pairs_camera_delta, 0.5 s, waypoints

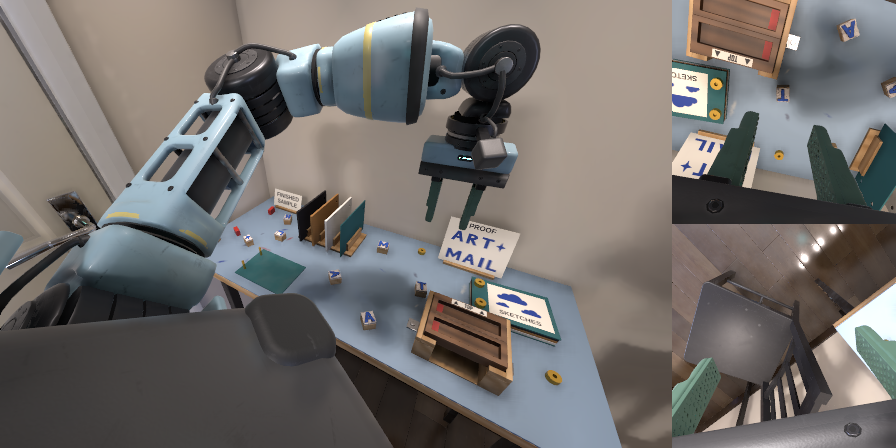R 323 168 -14, 0 82 57, -54 -48 69, 110. L 183 -12 393, 1 82 57, -89 -25 38, 41. Base. Head 57 35. Camera 454, 0 -82 -57

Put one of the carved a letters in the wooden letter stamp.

R: position x=+0 y=+0 z=+0 rotation rx=-0.1 ry=+0.0 rz=+0.0 | L: position x=-129 y=+68 z=+114 rotation rx=-0.1 ry=-23.9 rz=-16.6 | base forward=+0 left=+0 turn_left=+0.0 | head pan=-0.1 tilt=+0.0
